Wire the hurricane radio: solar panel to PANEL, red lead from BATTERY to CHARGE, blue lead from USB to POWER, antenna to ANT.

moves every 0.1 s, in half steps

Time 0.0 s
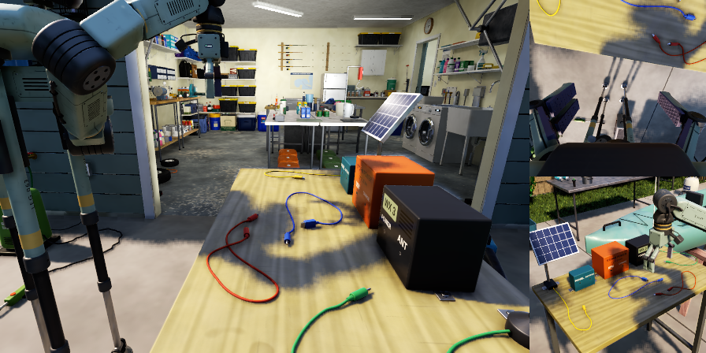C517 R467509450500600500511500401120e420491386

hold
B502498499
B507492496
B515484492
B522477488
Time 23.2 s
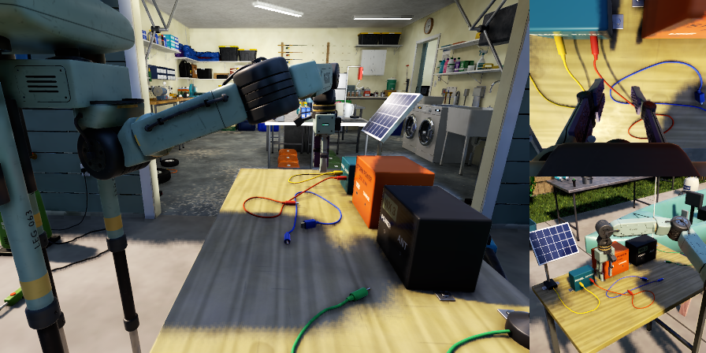C517 R542556458503600500494500400044e503504379

R411502438500502504500
R409510434500502504500e456488417
R411518435500504504500
R419524440
R429530450
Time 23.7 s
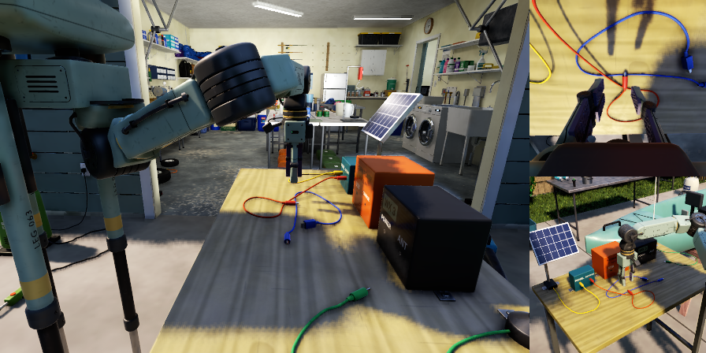C517 R520560442502600500492501400044e492502358

R446532461499502503500
R470530478
R485522490
hold
hold
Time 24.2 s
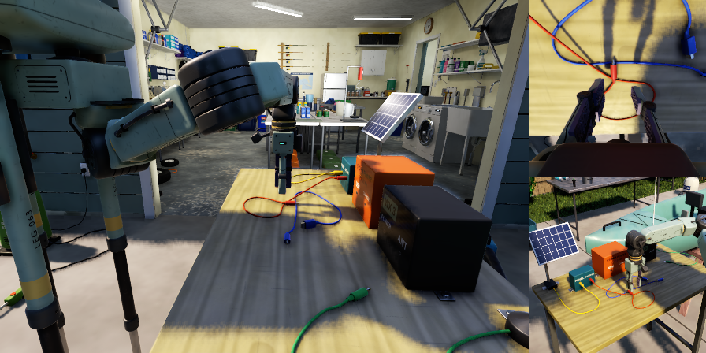C517 R514565438501600500491500400044e488504351

hold
hold
hold
R502502499
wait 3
R509510504500498500484
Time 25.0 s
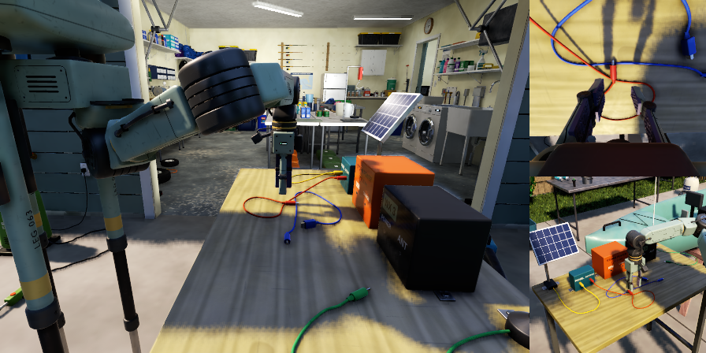C517 R515565438501600500491500400044e488504351

R517522509500496500500
R517538509500496500500
R510546506500496500500
R505540504
R501528502500498500500
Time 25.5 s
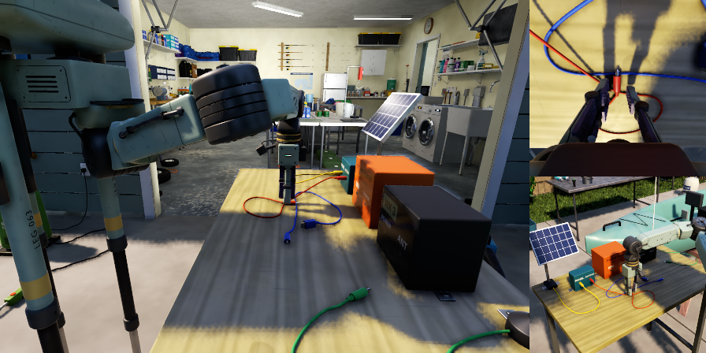C517 R518574440500600500494500400028e491508353

R500512500
hold
hold
R500500500500500500487
hold
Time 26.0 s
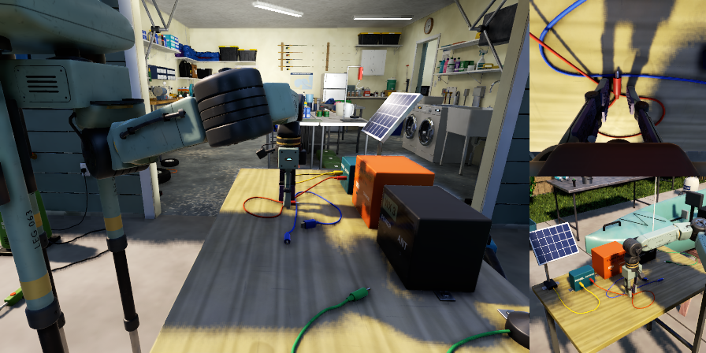C517 R518575440500600500495500400028e492509353

hold
hold
hold
hold
hold
R500502500
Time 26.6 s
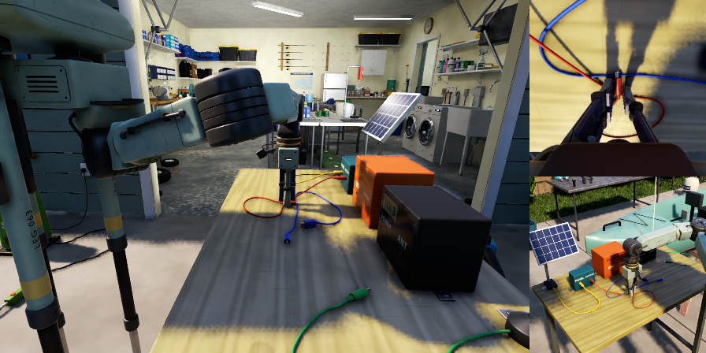C517 R518576440500600500495500400015e492509353

R500504500500500500485
hold
hold
hold
hold
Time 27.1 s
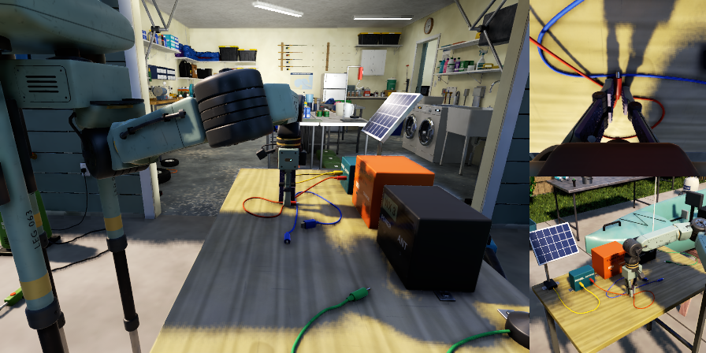C517 R518576439500600500495500400012e492509353

hold
hold
hold
hold
hold
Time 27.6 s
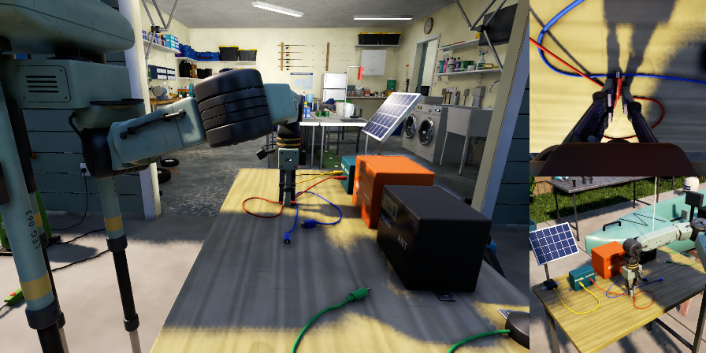C517 R518576439500600500495500400011e492509353

R503482496
R510462490
R528446468
R549446448
R564460435
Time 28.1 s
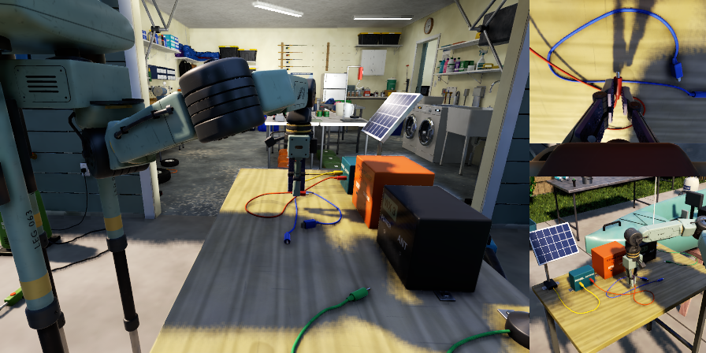C517 R525565432500600500495500400011e488507350

R572476432500498500500
R579492436
R583502440
R579510454
R571514467
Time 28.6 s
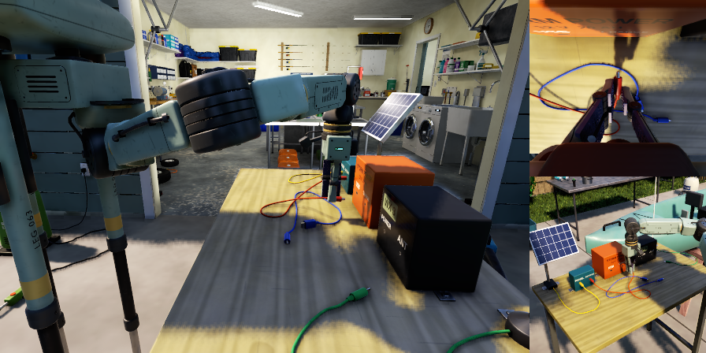C517 R545564417499600501496501400011e487510347

R553514480
R536510491
R517506497
hold
hold
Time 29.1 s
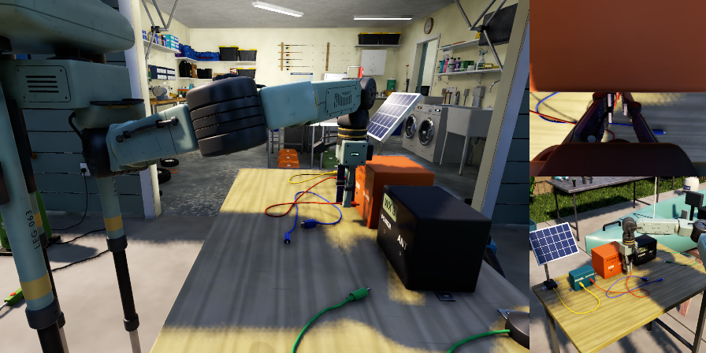C517 R552566415500600500496500400011e490512349

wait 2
R501500502
R505500502499500498500
R510500501500500496500
R513500502
R513500502500498496500
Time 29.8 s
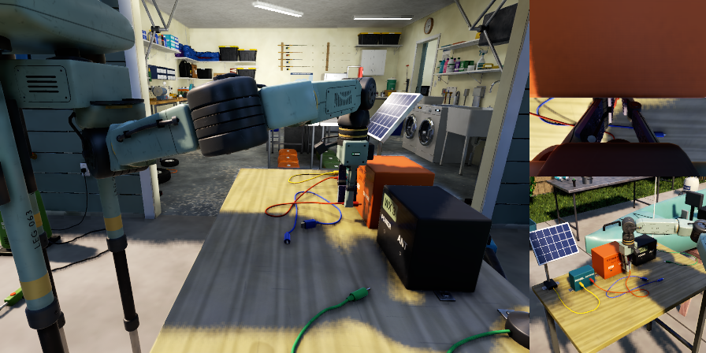C517 R553566416502600500496500400011e490512350

R512500500
R512500500
R512500500
R513500499501502497500
R515500498
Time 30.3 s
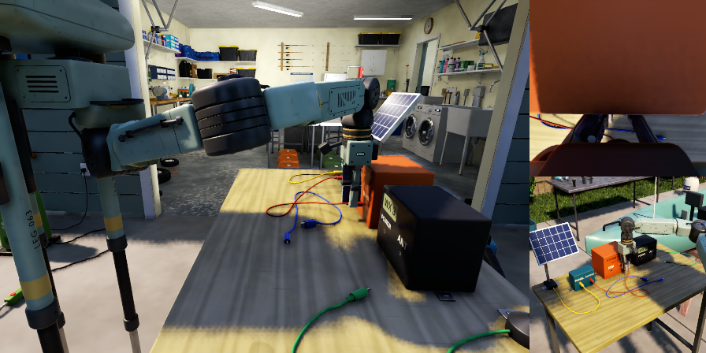C517 R556567416503600500496500400011e491512351

R515500498
R517500497500500496500
R518500499
R518500499
R520500498
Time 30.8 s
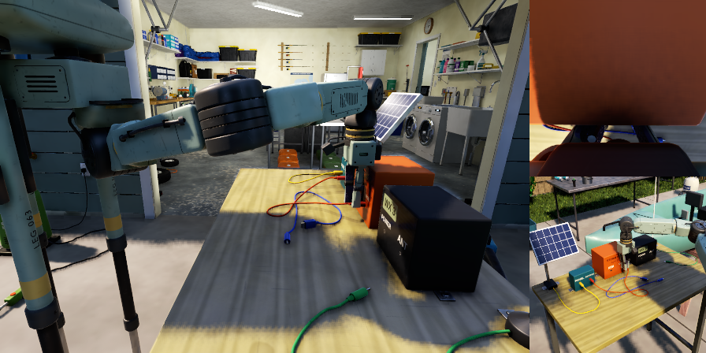C517 R557567416503600500496500400011e492512352

hold
hold
R507500501
R498500501
hold
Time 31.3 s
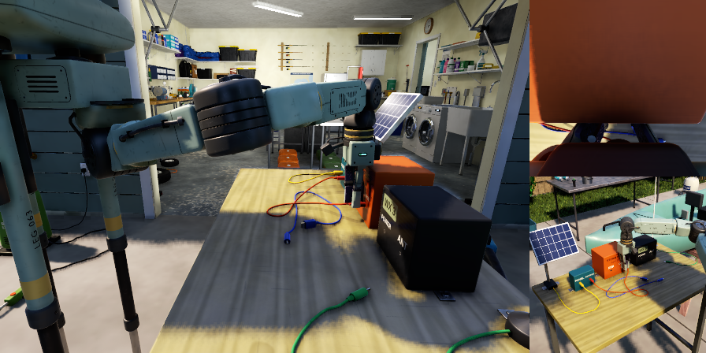C517 R557567416505600500496500400011e492512351

R498498501
hold
hold
R498498501500500500512
hold
hold
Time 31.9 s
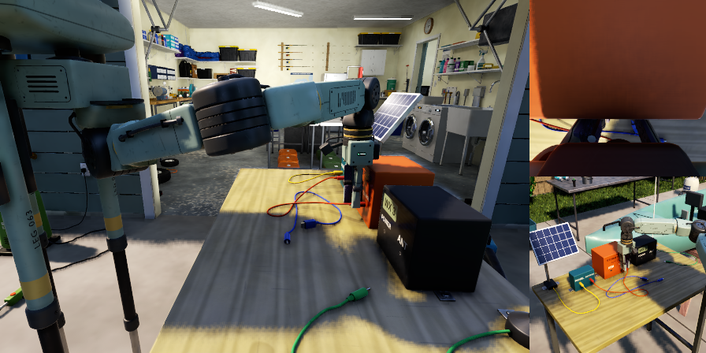C517 R557566416505600500496500400019e491512351

hold
R502498499500500500520
R500492500
R497484499500504500500
R497478499500512500500
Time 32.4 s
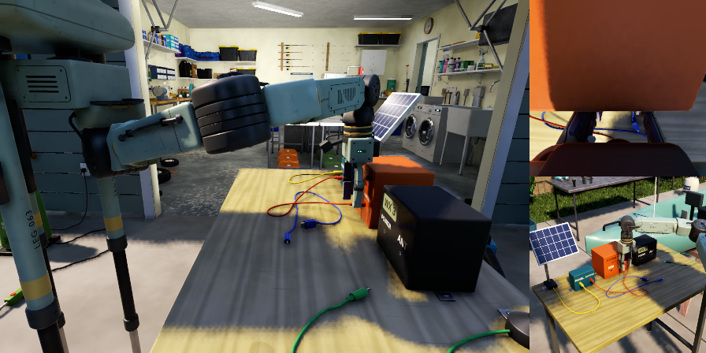C517 R557564416505600500494500400044e491511351

R494476497500532500500
R486476496500554500500
R481482495500570500500
R478486494501576502500
R476492493501578502500e481470495
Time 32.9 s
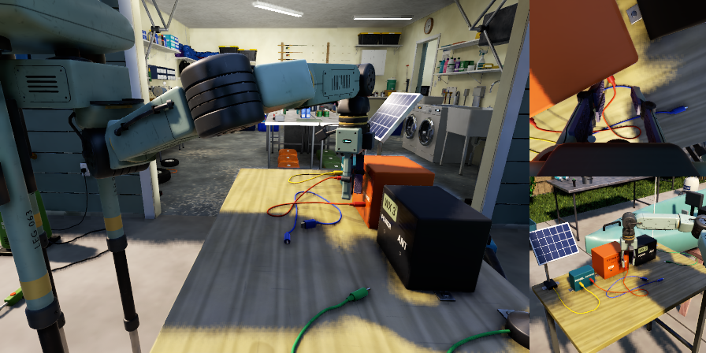C517 R553559414504600498444500417044e488505351

R475494491501576502500e482476492
R472496490501576502500e487500484
R472498490503578501500e488508482
R474502489503576501500
R475502491501576502500e487500484
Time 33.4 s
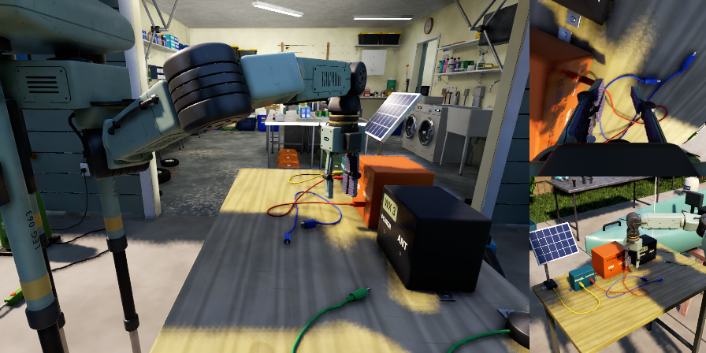C517 R546559412502600497406501465044e484503347

R474502489501578502500e490510483
R474504489503578501500e485506481
R474506489503576501500
R473506492502576499500e481500483
R475506491500576500500e485510481
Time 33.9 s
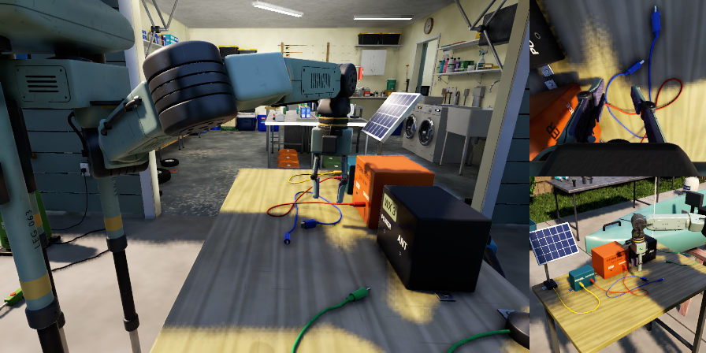C517 R539560410500600498408501539044e480503343

R476508490501576502500e483506482
R476508490503576501500
R476510490502576499500e480504481
R478514494502572499500e488516482
R485516494500562500500e490512487
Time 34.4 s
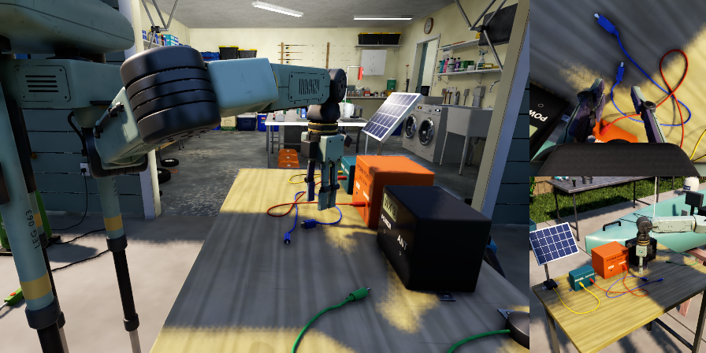C517 R533563407500600500451500587044e475505338

R491514496500550500500
R495510498500536500500
R497506499500522500500
hold
hold
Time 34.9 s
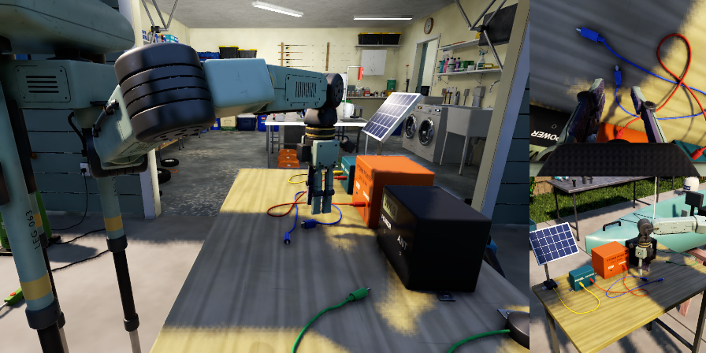C517 R532565407500600500473500596044e474504337

hold
R498504505491498496477
R495510512478496494500e526496522
R491520521465494490500e546494541
R491526521456492486500e552478560
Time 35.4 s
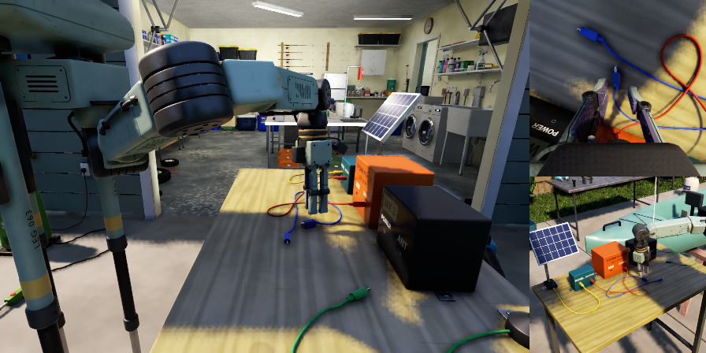C517 R531568410506598482470518594029e479503342

R493528516455492484500
R496526509460492486500
R500520504477496492500
R499514503
R500506500497500499500
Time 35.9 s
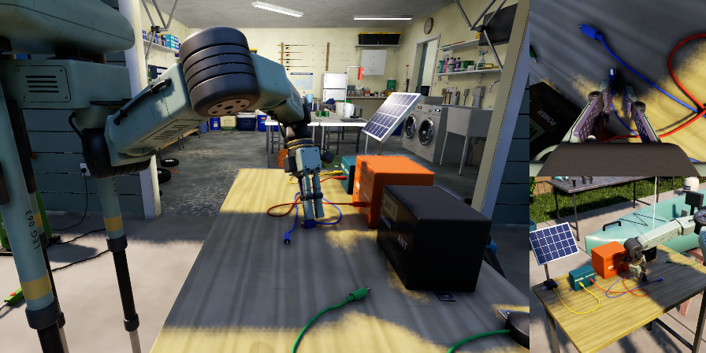C517 R530573411515591461469542585021e487498354

hold
R500500500500500500500
hold
hold
R500504500
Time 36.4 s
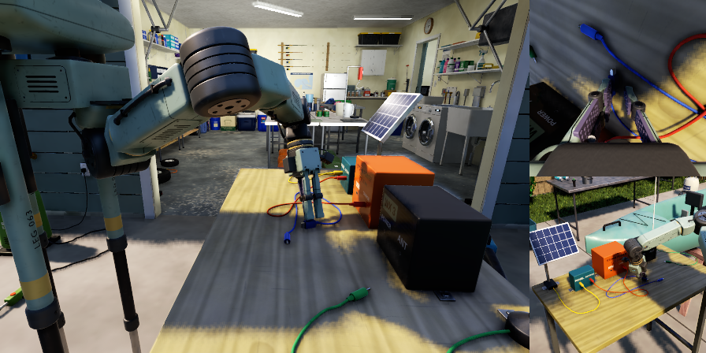C517 R530573411515591460469543585021e487498354

R500510500
R500514500
R500500500
hold
hold
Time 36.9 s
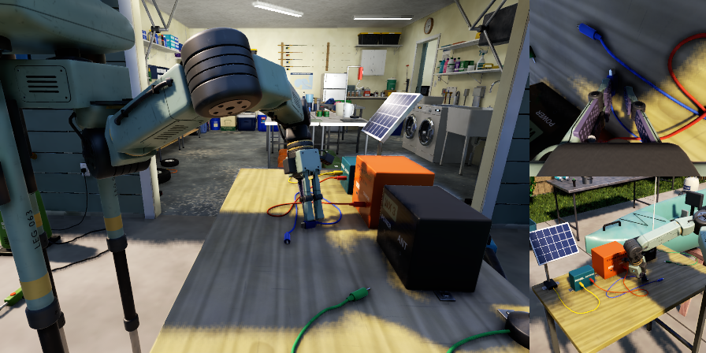C517 R530574411515590460469543585021e488498354

hold
hold
hold
R502502495e501510493
R503502489e499520487
R506504485e499526482
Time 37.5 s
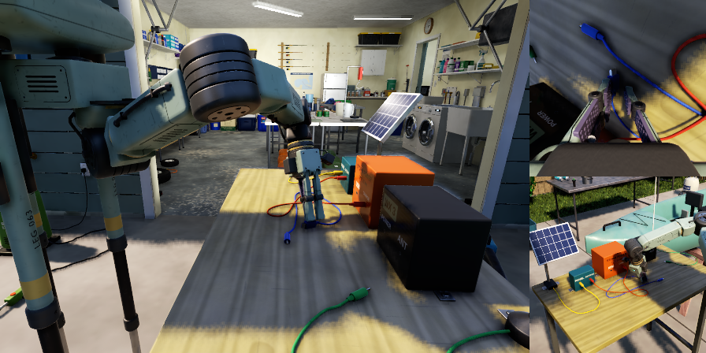C517 R530574410515590460469543585021e487500353

R506506485e500526484
R504508486e499520487
R503510489503500501500
R501510490517500506500
R502508492531500510500
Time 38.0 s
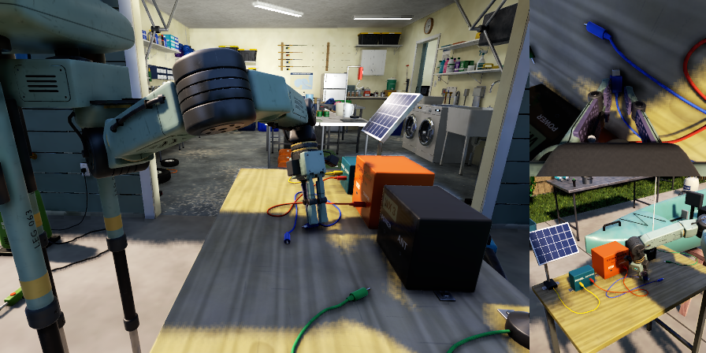C517 R531574407513593466468536587021e486504348

R502508492540500514500
R502504492540500514496
R502504492540500514500
R503506494536500512500
R503512496523500508505
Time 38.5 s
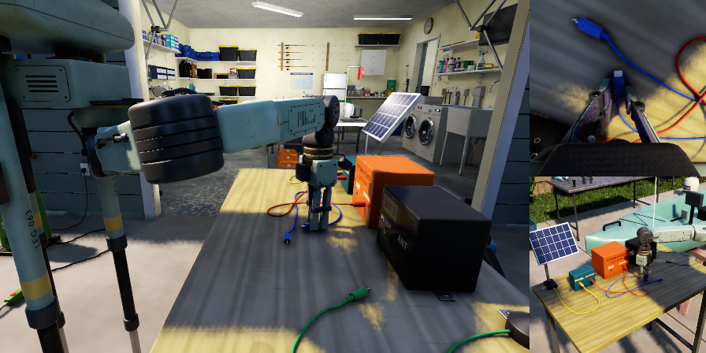C517 R532575405502600496465504594020e477517335

R502516499
R501516502500500500507
R500510500
R500510500500500500490
R500510500500500500491
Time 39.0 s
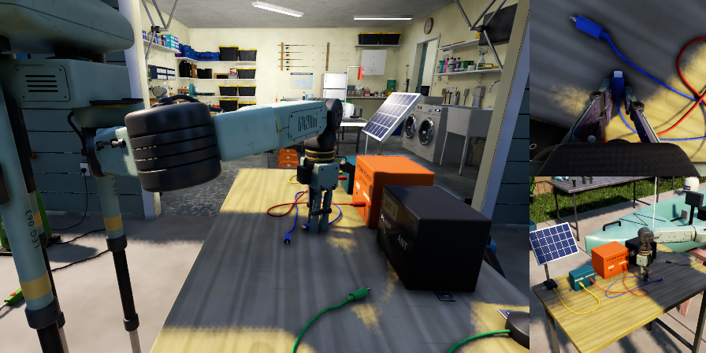C517 R532577405500600500465500594017e476519334

hold
hold
hold
hold
hold
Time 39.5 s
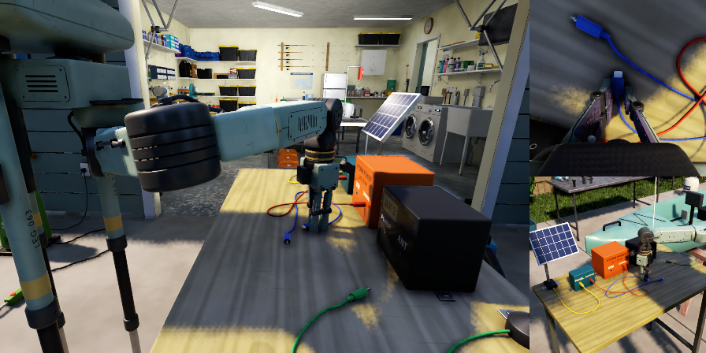C517 R532577405500600500465500594017e476519334

hold
R501502502
R500494504500496500500
R502482508500470500500
R502470512500442500500
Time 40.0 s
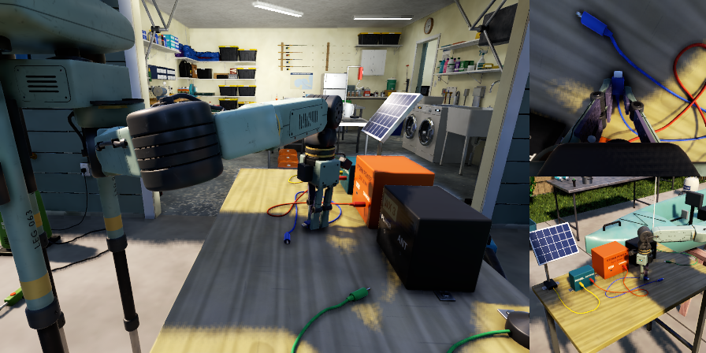C517 R532574406500600500452500588017e477518334

R505468518500426500500
R506472524500426500500
R509476529497426499500
R510480531499424498500
R511482533500422500500
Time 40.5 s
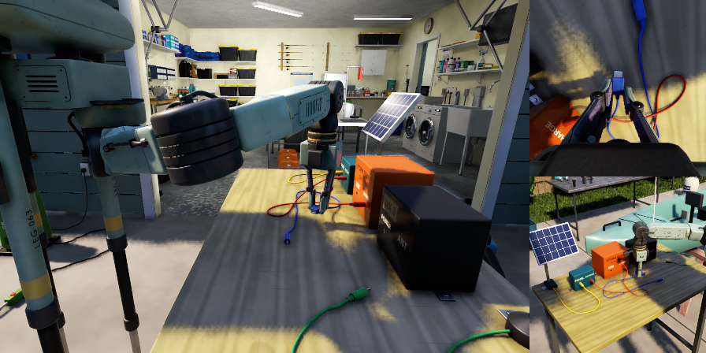C517 R534568413501600500408500539017e482518339

R511486533500424500500
R512488534500424500500
R513492536500424500500
R515494535500424500500
R517496534500424500500e520484528
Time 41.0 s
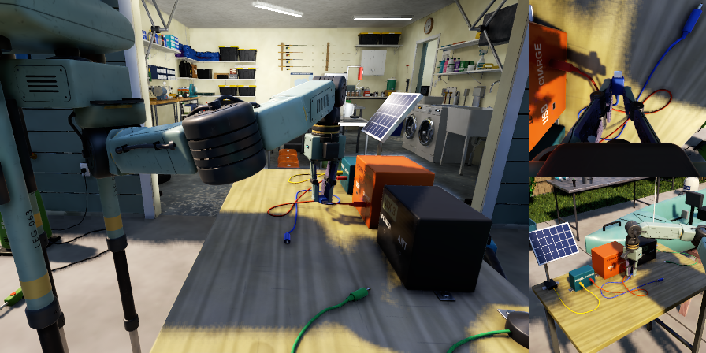C517 R538565422500600500404500473017e489519346

R517496531499426498500e517480527
R518496533499424498500
R520498532500424500500
R520500532500422500500
R524502530502424499500
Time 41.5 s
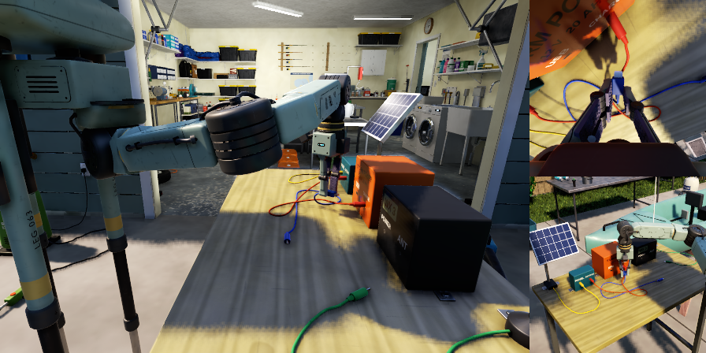C517 R543565430500600500442500418017e495518354

R524504528502424499500
R528506526500424500500
R530506522499428498500
R531508515499450498500
R527508508499478498500
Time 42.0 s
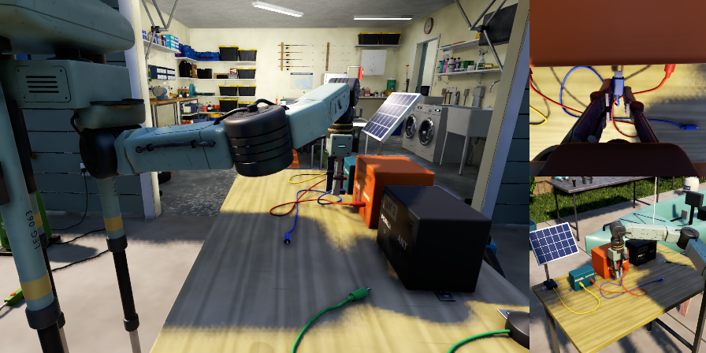C517 R550566436500600500494500400017e500521361

R518506504
R512504500
hold
R503500501
hold
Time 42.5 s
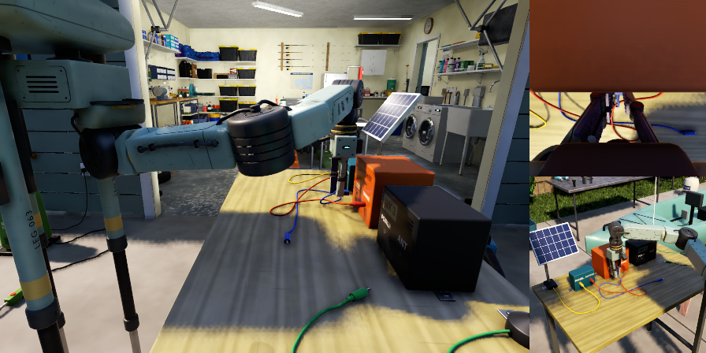C517 R553567436501600500495500400017e501522363

hold
hold
R504500500501498502500
R509500500501496502500
R512502498503494501500
R512502498502496499500
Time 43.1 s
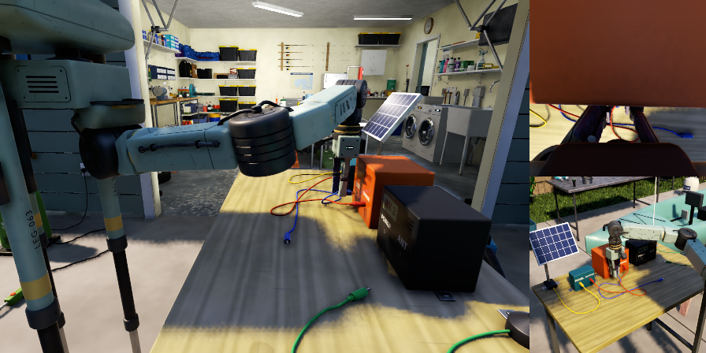C517 R554567436500600501498501400017e502522364

R512500498
R512500500499500498500
R513500499
R512500498501500497500
R515500498
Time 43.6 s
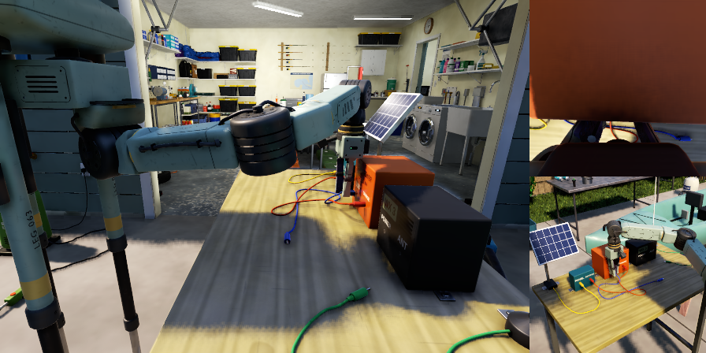C517 R556567436500600501499501400017e502522365

R517500497500500496500
R520500498
R524502498
R526502497
R520502498501500493500
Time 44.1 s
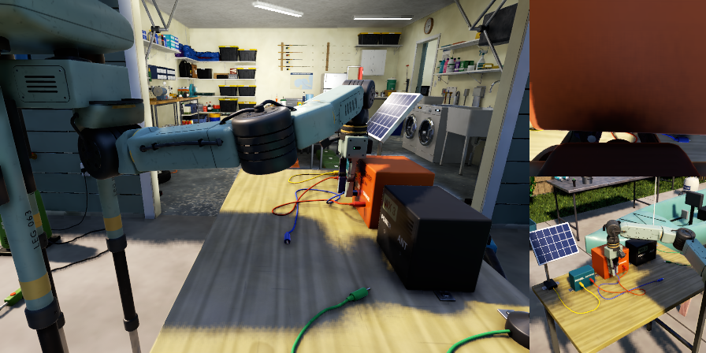C517 R558567436499600500499500400017e503522366

hold
hold
R509500500
R500500500
R497500499
hold
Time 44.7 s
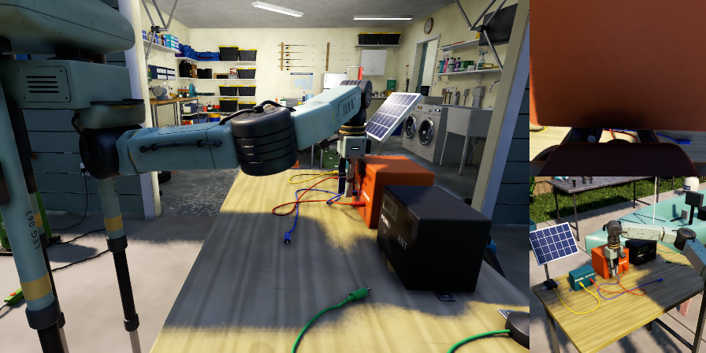C517 R558567436502600501499501400017e502522364

hold
R500498500500500500512
hold
hold
hold
